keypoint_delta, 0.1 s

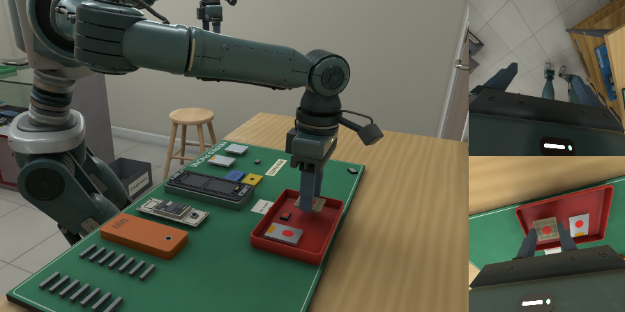R 130 328 583, -1 100 0, -43 0 -90, 41. L -77 188 1393, 0 100 0, 33 0 -94, 110. Base. Camera 383, 0 40 92, 100 -1 0

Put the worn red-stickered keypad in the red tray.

R500502500498501496502501504 L500500500 B500500500
